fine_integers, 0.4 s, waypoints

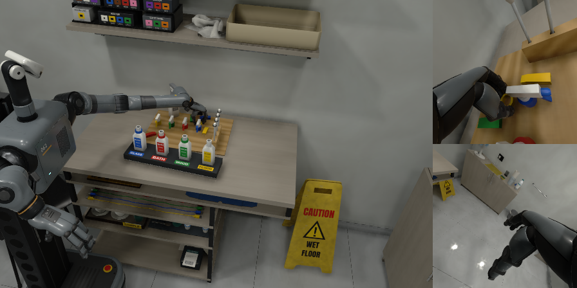R 391 -409 1210, 0 0 -100, 100 0 0, 96, tips 17 -13 122, 29 106 123, 6 107 125, -18 107 121. L 519 761 846, 1 2 -100, -84 -55 -2, 28, tips 17 -21 124, 25 -66 125, 6 -66 125, -13 -40 61. Base. Camera 859 -987 2051, -11 79 -61, 99 16 4
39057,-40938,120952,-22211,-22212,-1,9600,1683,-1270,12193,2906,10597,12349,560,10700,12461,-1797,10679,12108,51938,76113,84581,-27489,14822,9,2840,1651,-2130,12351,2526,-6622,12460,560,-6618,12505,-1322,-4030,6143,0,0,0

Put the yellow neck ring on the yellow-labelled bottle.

39032,-40933,120988,-22211,-22216,5,9600,1682,-1267,12195,2905,10594,12350,560,10697,12462,-1797,10676,12109,52860,74518,92521,-27424,14830,24,1414,1762,-3625,12055,2533,-6085,12341,560,-5825,12260,-1323,-4030,5800,12,0,-1
